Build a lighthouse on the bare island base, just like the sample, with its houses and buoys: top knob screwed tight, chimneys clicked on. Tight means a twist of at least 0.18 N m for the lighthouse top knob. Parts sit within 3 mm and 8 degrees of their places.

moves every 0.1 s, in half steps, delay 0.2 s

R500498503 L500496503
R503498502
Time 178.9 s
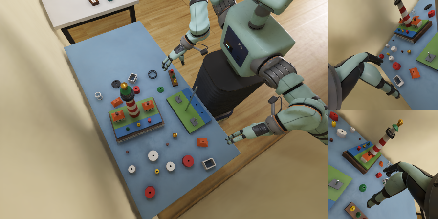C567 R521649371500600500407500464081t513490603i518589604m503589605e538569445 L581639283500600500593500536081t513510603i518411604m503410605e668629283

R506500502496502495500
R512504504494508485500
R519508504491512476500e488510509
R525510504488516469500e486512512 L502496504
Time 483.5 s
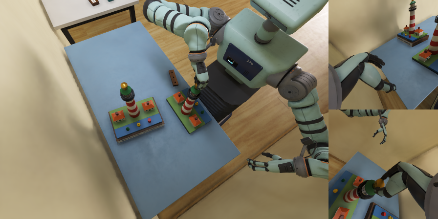C567 R543632333501600500522500402013t512520604i513552605m505538553e495609413 L602653264482590540592500540059t512496604i518424605m504425605e683662275

R498500503500574500500
R499500502499574502500
R499500502499572502500
R499500504500568500500
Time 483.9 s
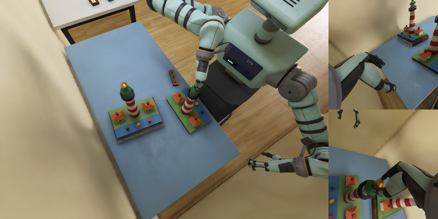C567 R543632333501600499467499406013t512519604i513552605m505538553e499596412 L602653264482590540592500540059t512496604i518424605m504425605e683662275

R499500504502562501500
R501500503502556501500t504515497i502488496e542452464
R501498503500550500500
R501500503500544500500
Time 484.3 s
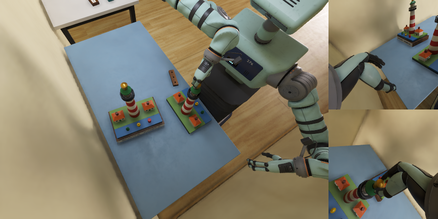C567 R542632333500600498422499437013t511519604i513552605m505538553e510579404 L602653264482590540592500540059t512496604i518424605m504425605e683662275

R501500503501540503500
R501500503501534503500t503511498i502491497
R501498503500522500500t501504499i501497499
Rt500499500i500501500
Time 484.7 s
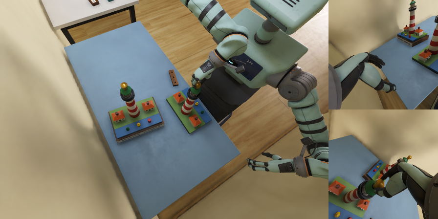C567 R542632334499600498407498463013t512519604i513552605m505538553e519571400 L602653264482590540592500540059t512496604i518424605m504425605e683662275

R500498500500502500500t500498500
R502498501500502500500i499502500
Rt501498500i500503500
Rt501495500i500507500m500500501
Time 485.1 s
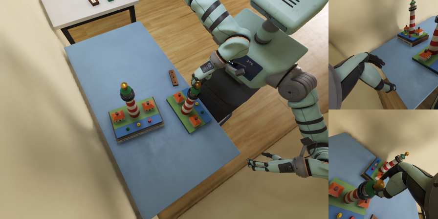C567 R542632333499600498406499467017t511516604i513553605m505538553e520570399 L602653264482590540592500540059t512496604i518424605m504425605e683662275

Rt501495500i500508500m500500502
R499498504t501498500m500498506
Rt501502500i500504500m500498506
Rm500499506
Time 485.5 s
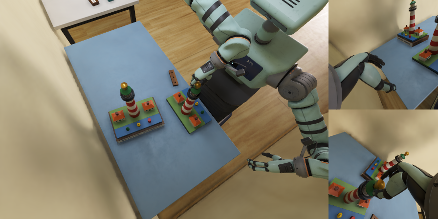C567 R542632333499600498405499468025t512512604i513561605m505537555e520570399 L602653264482590540592500540059t512496604i518424605m504425605e683662275

R502496504502494501500t500503500i500501500m500501504
R505494503503484499500
R505494503501470498500i500499500
R502496504501458498500m500500501e454542517
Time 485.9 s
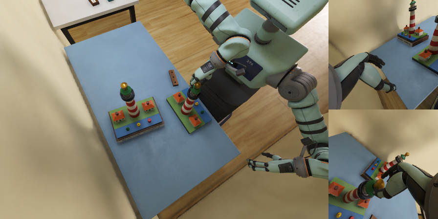C567 R542632333499600499407499464022t513515604i513563605m505536561e520570399 L602653264482590540592500540059t512496604i518424605m504425605e683662275

R499498504500444500500
R498498503500428500500
R501498503500418500500
R501498503500412500500
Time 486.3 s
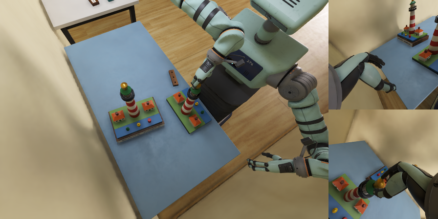C567 R543632334500600500426500432021t513516604i513562605m505537562e511578403 L602653264482590540592500540059t512496604i518424605m504425605e683662275

R501498503501410498500
R499498504499408497500
R499498502498406499500e469590513
R499498502498408499500
